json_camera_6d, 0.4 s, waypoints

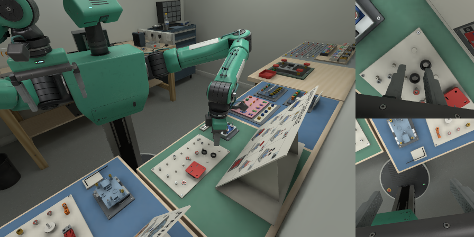R -317 -52 475, 5 82 58, -85 33 -40, 110. L 153 84 706, 5 82 58, -6 58 -81, 30. Camera 556, -5 -82 -58
{"right": {"position": [-0.317, -0.052, 0.475], "rotation": [0.521, 0.472, -0.712, -0.852, 0.334, -0.402], "gripper": 0.110}, "left": {"position": [0.153, 0.084, 0.706], "rotation": [0.997, -0.011, -0.077, -0.056, 0.577, -0.815], "gripper": 0.030}}

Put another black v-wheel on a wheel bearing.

{"right": {"position": [-0.317, -0.052, 0.476], "rotation": [0.521, 0.471, -0.712, -0.852, 0.335, -0.402], "gripper": 0.110}, "left": {"position": [0.144, 0.124, 0.704], "rotation": [0.997, 0.000, -0.078, -0.064, 0.571, -0.818], "gripper": 0.030}}
